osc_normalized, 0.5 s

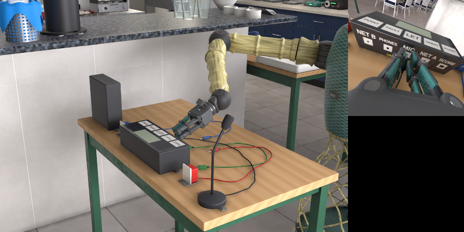R 882 -33 69, 88 27 -40, 30 -96 0, 13. Base. Camera 1418 1517 731, -30 -89 -34, -95 32 -1

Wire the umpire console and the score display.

[0.111, 0.028, -0.003, 0.000, 0.000, 0.000, 1.00, 0.000, 0.000, 0.000]
